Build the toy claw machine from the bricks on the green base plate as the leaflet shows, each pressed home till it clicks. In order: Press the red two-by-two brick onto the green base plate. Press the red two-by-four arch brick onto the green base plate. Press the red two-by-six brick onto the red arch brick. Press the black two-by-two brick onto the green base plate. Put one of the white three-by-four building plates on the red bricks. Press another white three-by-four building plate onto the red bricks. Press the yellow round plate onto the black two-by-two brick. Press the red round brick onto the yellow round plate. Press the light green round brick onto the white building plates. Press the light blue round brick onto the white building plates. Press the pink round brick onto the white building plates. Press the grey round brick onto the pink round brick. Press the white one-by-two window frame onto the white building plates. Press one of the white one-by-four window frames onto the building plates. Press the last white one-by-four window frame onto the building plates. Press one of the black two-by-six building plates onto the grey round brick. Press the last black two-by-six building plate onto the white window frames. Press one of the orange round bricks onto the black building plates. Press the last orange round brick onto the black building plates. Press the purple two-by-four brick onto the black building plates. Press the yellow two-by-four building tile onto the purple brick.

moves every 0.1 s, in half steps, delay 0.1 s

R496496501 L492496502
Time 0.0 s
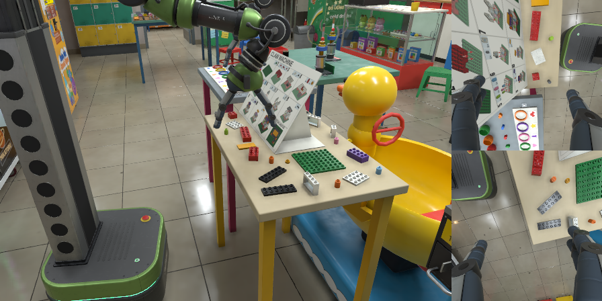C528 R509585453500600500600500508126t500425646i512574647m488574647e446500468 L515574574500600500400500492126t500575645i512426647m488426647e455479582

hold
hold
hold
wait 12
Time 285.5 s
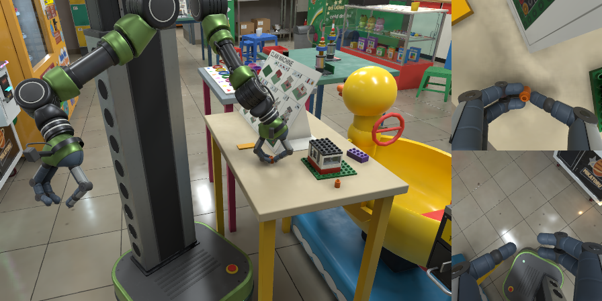C528 R407606394491591459405504530030t500476630i512523631m488523631e455514469 L532634484500600500596500473005t500512629i512487632m488492630e485519544

L500484500498498499500
L504468501498494499500
L512452503497484501500
L531438504494460500500
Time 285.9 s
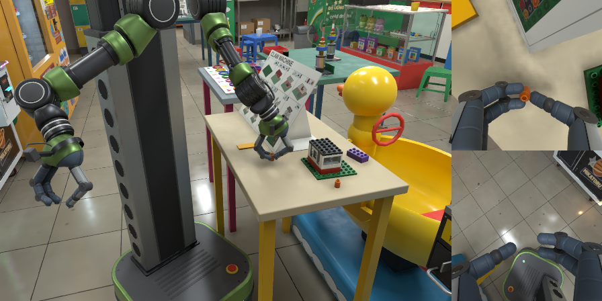C528 R407606394491591459405504530030t500476630i512523631m488523631e455514469 L533630485500600499597500475005t500512629i512487632m488492630e484518545

L551428507490434498500
L578420509486412497500
L600416507486396499500t500497499i500505497
L618422506488388502500
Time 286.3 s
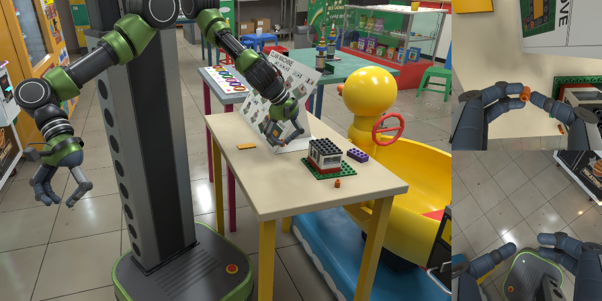C528 R407606394491591459405504530030t500476630i512523631m488523631e455514469 L546615486503600492597499524005t500512629i512487632m488492630e477518542

L628434503491386505500t500496498m500502499
L627458500500394511500
L616482500506408517500
L588504500508430518500
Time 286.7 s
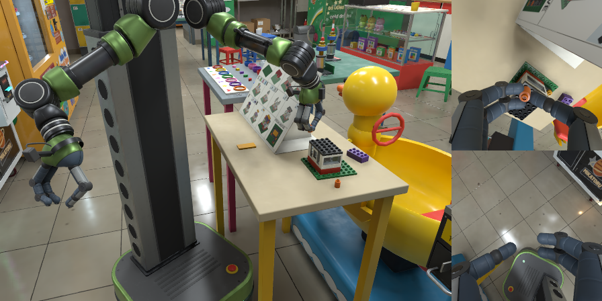C528 R407606394491591459405504530030t500476630i512523631m488523631e455514468 L567607486503600491562505578005t500512629i512487632m488492630e487524524

L560518500508454514500
L530524501505476509500
L512520503
L501512503
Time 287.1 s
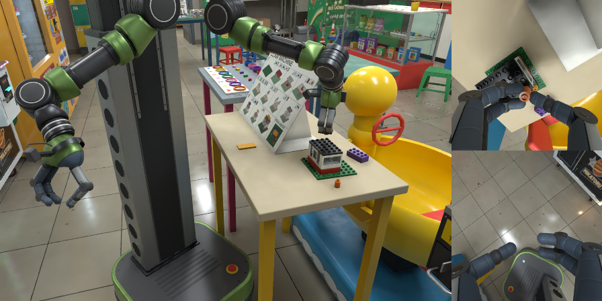C528 R408606394491591459405504530030t500476630i512523631m488523631e455514468 L575611486497600494544506589005t500512629i512487632m488492630e499525516

hold
hold
hold
hold
hold
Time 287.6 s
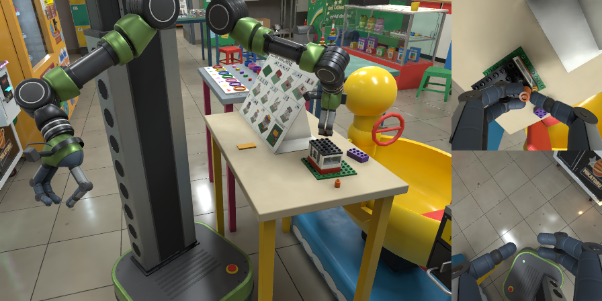C528 R408606394491591459405504530030t500476630i512523631m488523631e455514469 L575612486497600495544506589005t500512629i512487632m488492630e499525516

hold
L498502499497500501500
L500506500495500502500
L500510500
L500510500
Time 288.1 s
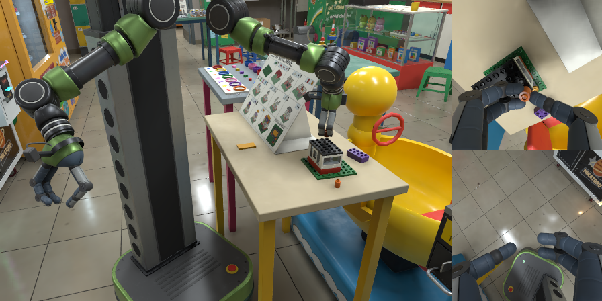C528 R407606394491591459405504530030t500476630i512523631m488523631e455514469 L575613486496600493544508589005t500512629i512487632m488492630e500525515

hold
Lt500497499i500506497m500501500
hold
hold
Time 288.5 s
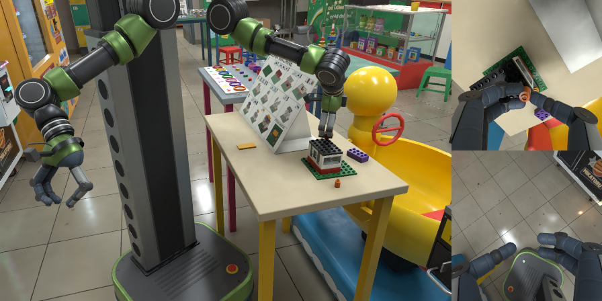C528 R407606394491591459405504530030t500476630i512523631m488523631e455514469 L575613486496600492544508589005t500512630i512487632m488492631e500525515

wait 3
L499500502
L499502502
L499506502
L499508502
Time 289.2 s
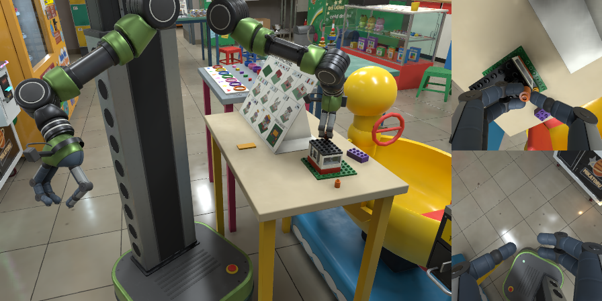C528 R407606394491591459405504530030t500476630i512523631m488523631e455514469 L575614486496600492544508589005t500512630i512487632m488492631e500525515

L499510502
L499510502
hold
hold
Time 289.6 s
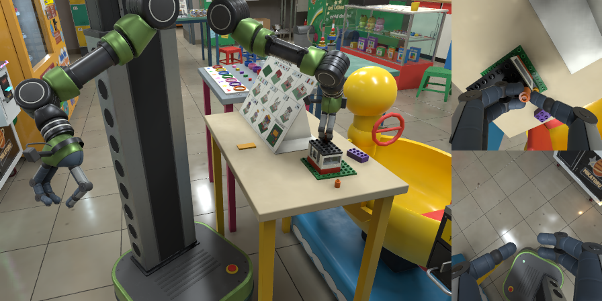C528 R407606394491591459405504530030t500476630i512523631m488523631e455514469 L575615486496600492544508589005t500512629i512487631m488492630e501525515

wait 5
L497502501t500499500i500503499
L498498499t500500501i500501500m500501500
L498488499t500502500i500499500m500498500
L497478501501500498500t500503500i500497500m500497500
L498470499509500495500t500504499i500496499m500495499
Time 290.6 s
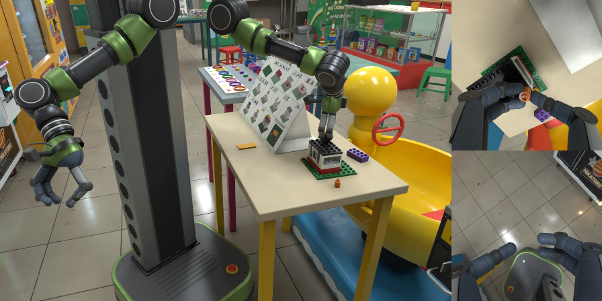C528 R408606394491591459405504530030t500476630i512523631m488523631e455514469 L575614486496600493544508589008t500513630i512486632m488491631e500525515

L498468499514500492500m500496500
L511478500514500493500i500499499m500495500
L521490502
L520504504i500501500
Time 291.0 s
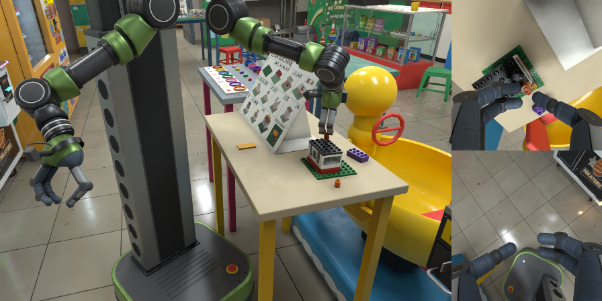C528 R407606394491591459405504530030t500476630i512523631m488523631e455514469 L577609486500600499545501590015t500517629i512483631m488486630e500525515

L512512503
L504516501
L499516502
hold
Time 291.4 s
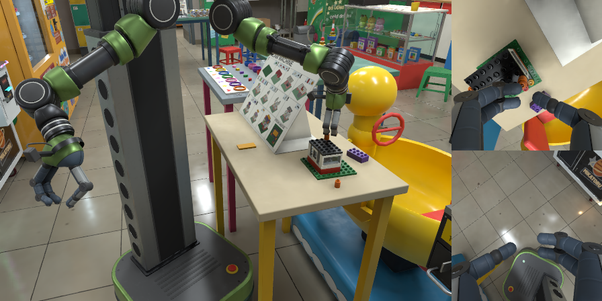C528 R408606394491591459405504530030t500476630i512523631m488523631e455514469 L579611487500600500544500590015t500517629i512485630m488484630e502525514

hold
hold
Li500498504
Li500497505
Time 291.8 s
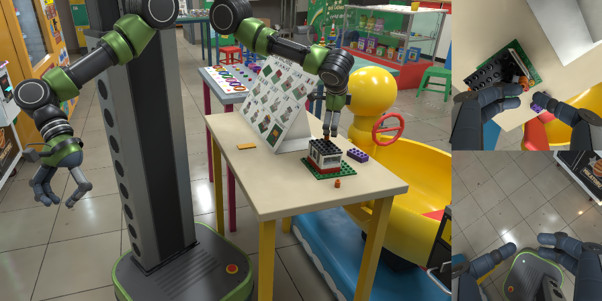C528 R407606393491591459405504530030t500476630i512523631m488523631e454514468 L579612486500600500544500590015t500517629i512486628m488484630e503525514

hold
Li500497506
Li500496506
Li500496506
Li500495506
L497500503i500495507
L497492503i500494507
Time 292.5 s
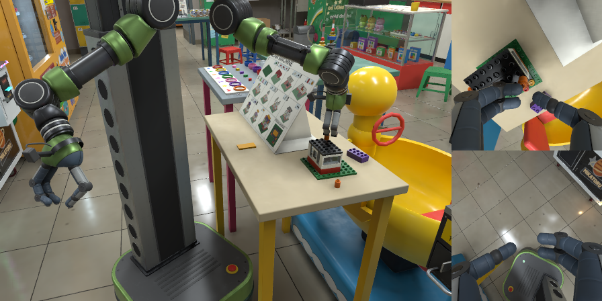C528 R407606394491591459405504530030t500476630i512523631m488523631e455514469 L579611486500600500544500590015t500517629i512486629m488484630e502525514

L497484503
L496478500500502500500t500502500i500492505m500498500
L494468487497512497500i500494502
L491464464493528491500i500500497
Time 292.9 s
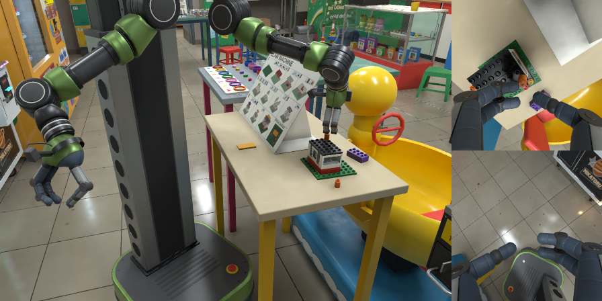C528 R408606394491591459405504530030t500476630i512523631m488523631e455514469 L579608487500600500545500589019t500518629i512479636m488484630e501525514

L486476428486558486500i500503495
L482498394483582483500i500504496
L483522364487600484500i500502498
L483544352495604490500
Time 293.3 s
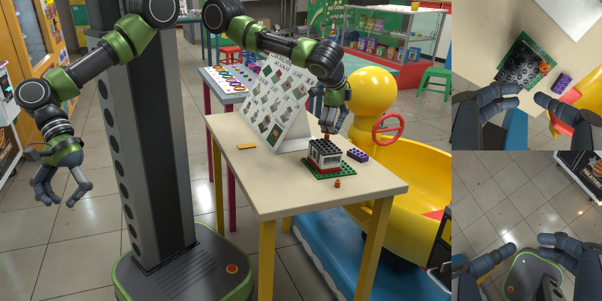C528 R407606394491591459405504530030t500476630i512523631m488523631e455514469 L576606470507599490579501561019t500519629i512482631m488483630e497525518

L491564365510596497500
L495580393519580505500
L499580433520556508500
L499568463515534506500
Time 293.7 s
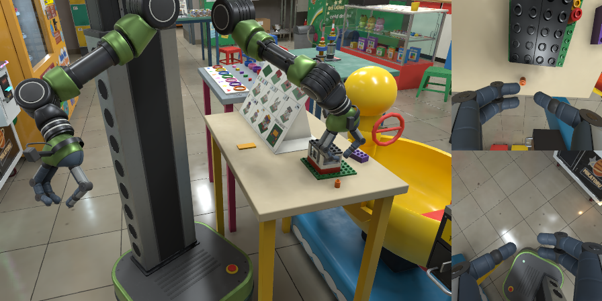C528 R408606394491591459405504530030t500476630i512523631m488523631e455514469 L575619450502600497599499514019t500519629i512482631m488483630e507525508

L497546486
L497528497
L497514501
hold
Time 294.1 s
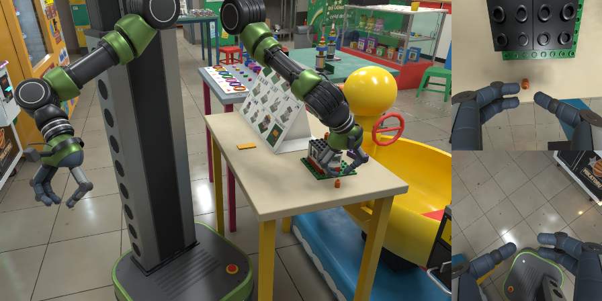C528 R407606394491591459405504530030t500476630i512523631m488523631e455514468 L575625448500600500600500508019t500519629i512482631m488483630e510524503

hold
hold
hold
hold
